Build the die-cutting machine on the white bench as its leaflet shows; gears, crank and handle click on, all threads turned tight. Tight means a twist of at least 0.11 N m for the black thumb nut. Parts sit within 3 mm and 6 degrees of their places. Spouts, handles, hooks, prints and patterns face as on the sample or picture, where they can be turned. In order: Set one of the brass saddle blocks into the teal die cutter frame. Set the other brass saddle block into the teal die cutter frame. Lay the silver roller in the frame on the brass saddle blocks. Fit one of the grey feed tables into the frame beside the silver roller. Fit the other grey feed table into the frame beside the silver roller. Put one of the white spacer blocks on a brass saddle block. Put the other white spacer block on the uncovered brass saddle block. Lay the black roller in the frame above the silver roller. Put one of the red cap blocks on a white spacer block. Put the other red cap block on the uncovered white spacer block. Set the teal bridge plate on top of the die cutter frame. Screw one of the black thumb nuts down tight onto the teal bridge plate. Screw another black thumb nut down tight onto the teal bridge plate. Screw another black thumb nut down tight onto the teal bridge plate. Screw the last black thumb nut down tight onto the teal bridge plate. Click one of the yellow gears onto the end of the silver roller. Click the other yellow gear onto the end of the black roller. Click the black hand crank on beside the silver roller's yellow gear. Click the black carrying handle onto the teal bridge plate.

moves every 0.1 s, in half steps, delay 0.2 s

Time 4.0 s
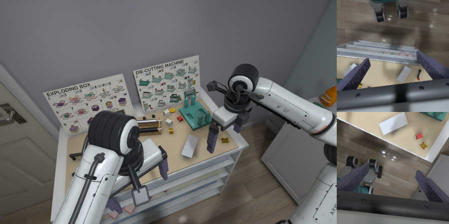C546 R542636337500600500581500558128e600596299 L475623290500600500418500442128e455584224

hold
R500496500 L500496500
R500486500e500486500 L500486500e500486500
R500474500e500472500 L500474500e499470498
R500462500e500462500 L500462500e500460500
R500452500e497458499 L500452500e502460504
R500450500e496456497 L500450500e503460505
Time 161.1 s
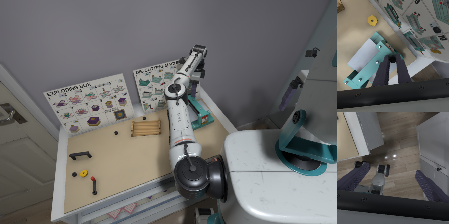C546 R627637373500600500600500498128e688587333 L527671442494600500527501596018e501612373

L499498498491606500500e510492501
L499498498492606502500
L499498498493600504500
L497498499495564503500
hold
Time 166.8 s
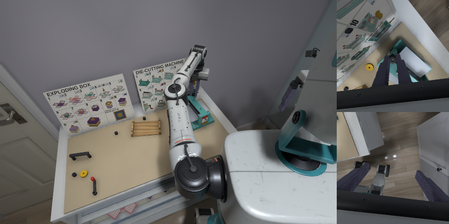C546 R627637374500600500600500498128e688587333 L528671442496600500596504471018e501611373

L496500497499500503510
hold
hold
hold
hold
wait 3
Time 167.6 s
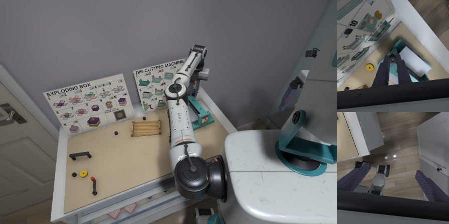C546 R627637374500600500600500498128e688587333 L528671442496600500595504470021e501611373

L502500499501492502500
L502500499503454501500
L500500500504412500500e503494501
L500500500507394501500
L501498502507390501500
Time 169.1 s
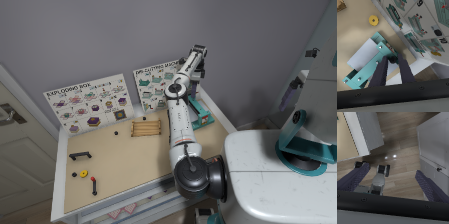C546 R627637373500600500600500498128e688587333 L527671442495600500519501598028e501611373

hold
L500500500498506501500
L500500500496544500500
L500500500496586500500
L499500498493604499500
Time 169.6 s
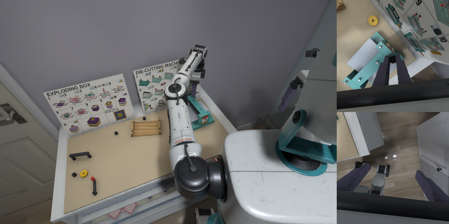C546 R627637373500600500600500498128e688587333 L527671442494600500522501598017e501611373

L499500498491608500500
L499500498492608502500e506492499
L499500498492600502500
L498500496495562503500
hold
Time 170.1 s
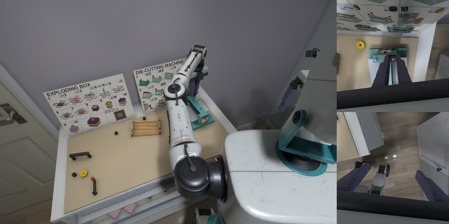C546 R627637373500600500600500498128e688587333 L527671442496600501591504541017e500611373

hold
hold
L498500496497524504500
L498500496495550503500
L498500496495560503500
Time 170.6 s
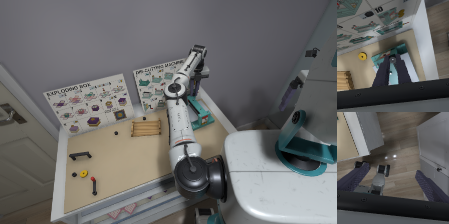C546 R627637374500600500600500498128e688587333 L528671442496600500599504515017e500611373

L498500496495554503500
L496500497497534504500
hold
hold
L496500497499500503511
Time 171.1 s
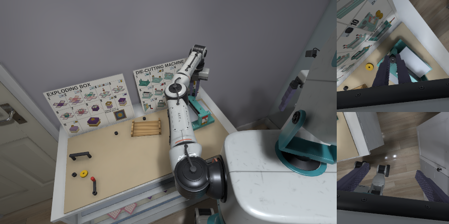C546 R627637374500600500600500498128e688587333 L528671442495600500596504471017e501611373

hold
hold
L496500497499498503500
L500500500501490502500
L503500501503454501500
L502500499504412500500
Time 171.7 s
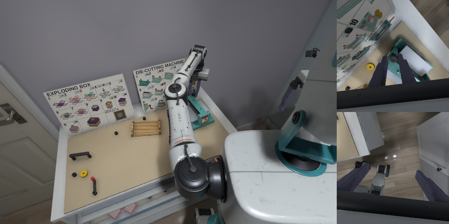C546 R627637373500600500600500498128e688587333 L527671441495600500595505470028e501611373

L500500500505394502500e504496498
L500500500505390502500
L502500499507390501500
L500500500507390501500
L498500501506390499500
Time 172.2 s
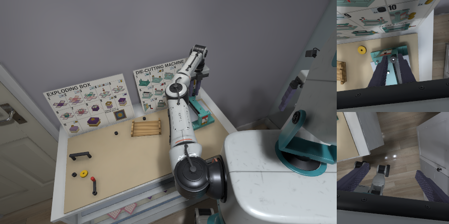C546 R627637373500600500600500498128e688587333 L527671442494600499590506544028e502611373

L500500500506398499500e498496501
L499500498503436501500
hold
L500500500500496500500
L501500502500500500472
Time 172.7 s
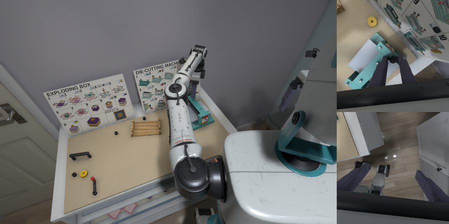C546 R627637373500600500600500498128e687588333 L527671441494600500522502598028e501611373

hold
L500500500
hold
L500500500500508500500
L500500500497544499500
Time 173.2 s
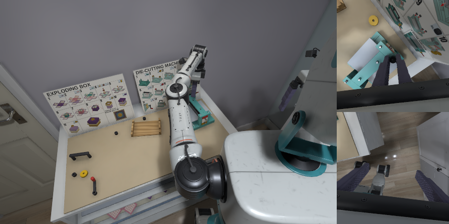C546 R627637373500600500600500498128e687587333 L527671442494600499520502598018e502611373

L500500500496584500500
L499500498496604500500
L499500498491608500500
L499500498489608501500
L499500498492600502500e509492500
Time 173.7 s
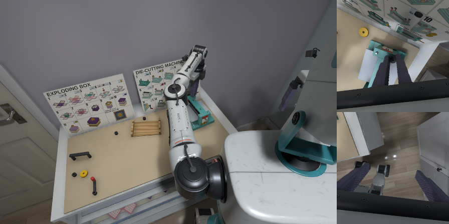C546 R627637373500600500600500498128e687587333 L527671442495600501567503574018e500612373

L499500498496562502500
L499500498499522503500
hold
hold
L499500498497524504500
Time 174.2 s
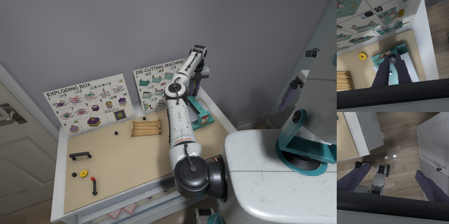C546 R627637373500600500600500498128e688587333 L528671442495600500599504514018e501611373

L499500498496548502500
L497500499496556502500
L496500497496554502500
L496500497496534502500
hold
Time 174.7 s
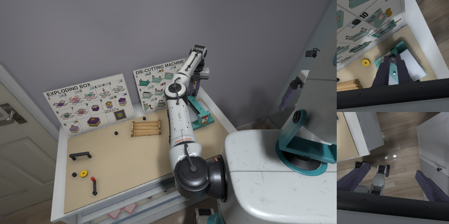C546 R627637373500600500600500498128e688587333 L528671442495600500599505485018e501611373

hold
hold
L497498499499498503510
hold
hold
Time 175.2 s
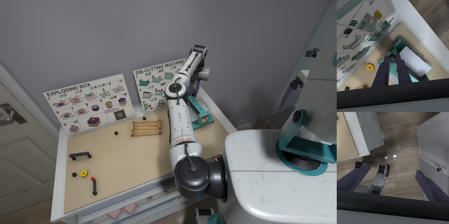C546 R627637374500600500600500498128e688587333 L528671442495600500595505470018e501611373

hold
hold
L499500498
L502500499502476499500
L500500500504432500500
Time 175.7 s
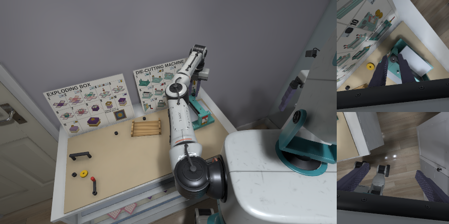C546 R627637373500600500600500498128e688587333 L527671442494600499595505471028e502611373

L500500500505400502500
L502502499505390502500e504496498
L502500499506390499500
L498498501507390501500
L498500501507390501500
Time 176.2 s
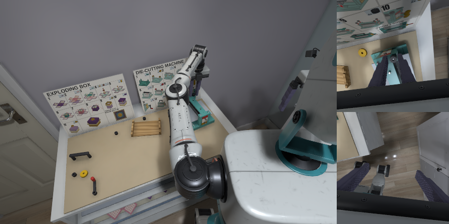C546 R627637373500600500600500498128e688587333 L527671441494600499594506535028e502611373

L500502500507390501500
L500500500504414500500
L500500500502460499500
L502500499500490500500
hold
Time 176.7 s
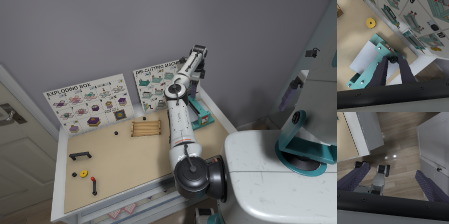C546 R627637373500600500600500498128e688587333 L527671442494600500524502597028e501612373

L500500500500500500472
hold
hold
hold
hold
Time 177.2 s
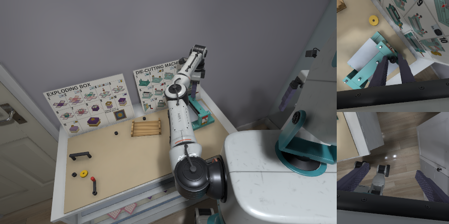C546 R627637373500600500600500498128e688587333 L527671442494600500520501598018e501612373

hold
L500500500498526501500
L500500500496568500500e502492499
L502500499493598499500
L501500497491606500500
L499500498491606500500
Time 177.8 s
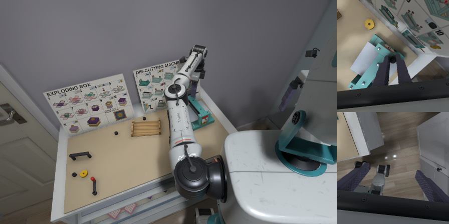C546 R627637373500600500600500498128e688587333 L527671442494600501542502591018e501611373

L499500498492608502500
L498500496495584503500
L498500496495540503500
hold
hold
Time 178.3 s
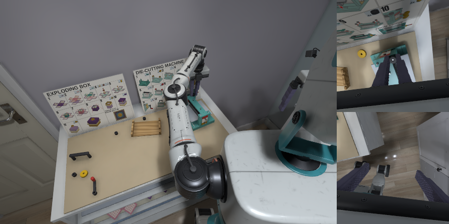C546 R627637373500600500600500498128e688587333 L527671442495600501598504519018e500612373

L498500496499500503500
hold
hold
hold
L498500496496524502500
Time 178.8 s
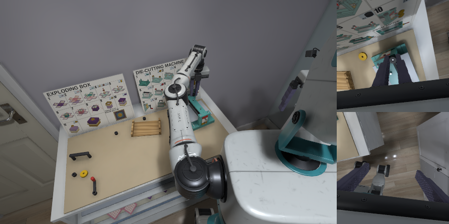C546 R627637374500600500600500498128e688587333 L528671442495600500599505515018e501612373

L498500496496548502500
L498500496495558503500e506492499
L498500496495556503500
L497500499497536504500
L497500499499514503500
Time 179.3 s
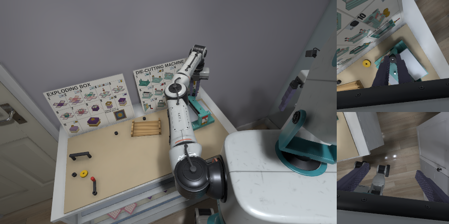C546 R627637373500600500600500498128e688587333 L528671442495600499598504481018e501611373

hold
hold
L497500499499502503511
hold
hold
hold
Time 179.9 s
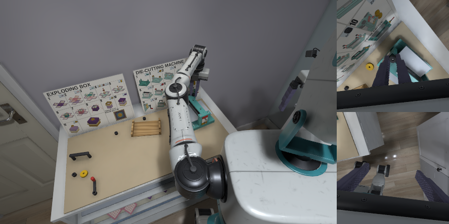C546 R627637373500600500600500498128e688587333 L528671442495600499596505471017e501611373

hold
L503498501500500500500
L500500500502476499500
L500500500504432500500
L500500500505400502500
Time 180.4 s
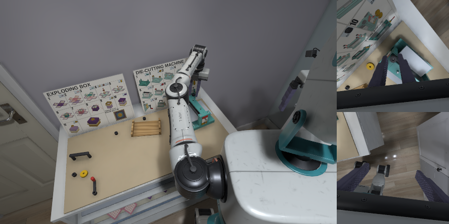C546 R627637373500600500600500498128e688587333 L527671442494600499596505473028e502611373

L502500499507392501500
L502500499507392501500e495498498
L498500501506390499500
L500500500506390499500
L500502500504392500500
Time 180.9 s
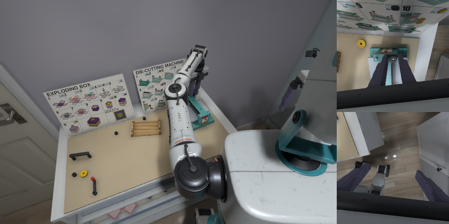C546 R627637373500600500600500498128e688587333 L527671441494600500579505561028e501611373

L500500500504416500500
L500500500503458501500
hold
hold
L502500499500502500472
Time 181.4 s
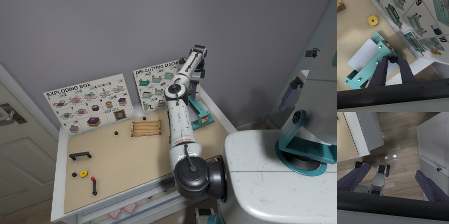C546 R627637373500600500600500498128e688587333 L527671442495600500520501598028e501612373

hold
hold
hold
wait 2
L500500500498524501500
L500500500496568500500e502492499
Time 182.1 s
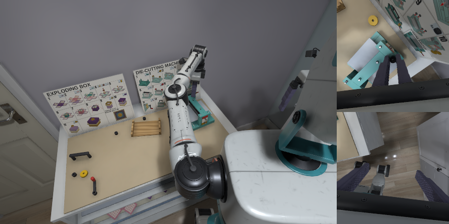C546 R627637373500600500600500498128e688587333 L527671442494600500521501598018e501612373

L499500498493600499500
L499500498493608499500
L499500498493608499500
L499500498491610500500
L499500498494588501500
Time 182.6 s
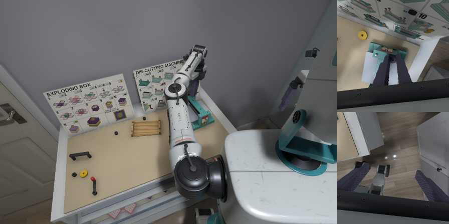C546 R627637374500600500600500498128e688587333 L527671442495600500574504567018e501611373

L498500496496544502500
hold
hold
L499500498496526502500
L499500498496550502500
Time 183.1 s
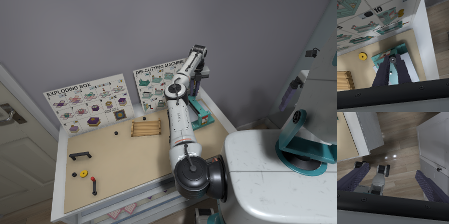C546 R627637373500600500600500498128e688587333 L528671442495600500599505514017e501611373

L499500498496558502500e502492499
L497500499496556502500
L497500499496536502500
hold
L497500499501504502500
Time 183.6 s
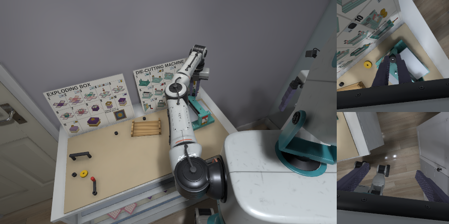C546 R627637373500600500600500498128e688587333 L528671442495600500597505476018e501611373

hold
hold
L497500499499500503510
L497500499499500503509
hold
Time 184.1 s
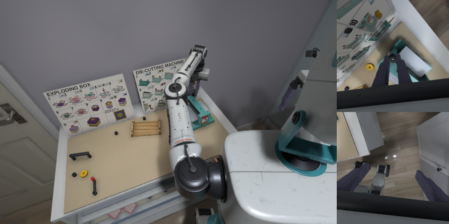C546 R627637373500600500600500498128e688587333 L528671442495600500595505471018e501611373

hold
hold
hold
hold
hold
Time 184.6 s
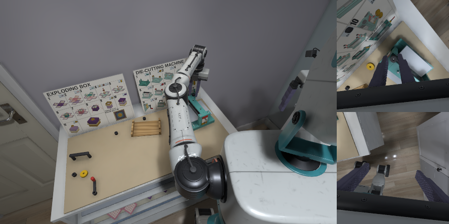C546 R627637373500600500600500498128e687587333 L527671442494600500595505471027e501611373

hold
L500484500
L500468500
L502464499
L502470499500494500500
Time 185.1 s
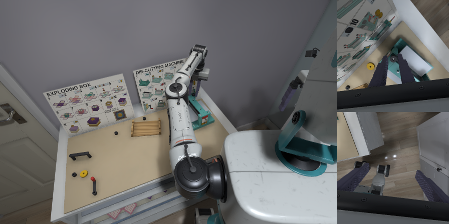C546 R627637373500600500600500498128e688587333 L527670442494600500595506471027e501610373

L500482500502456499500
L498496501504416500500
L498502501504398500500
L500500500505396502500
L502500499507396501500e494496501
